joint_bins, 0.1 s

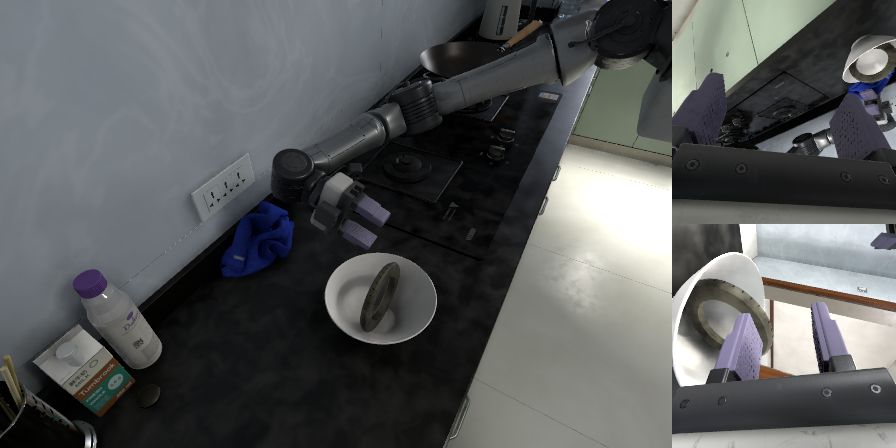R joints 32 59 -22 64 132 -103 -16, 481 -478 167, -3 95 -32, -23 30 92, 46. L joints 72 22 -62 110 88 -88 121, 450 -16 266, -6 -45 -89, 63 -71 32, 94. Torso joints 327. Base. Camera 901 -256 630, -59 -42 -69, -54 84 -5

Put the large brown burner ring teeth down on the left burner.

134 122 125 115 129 124 135 125 128 128 128 128 128 128 128 255 128 128 128 128
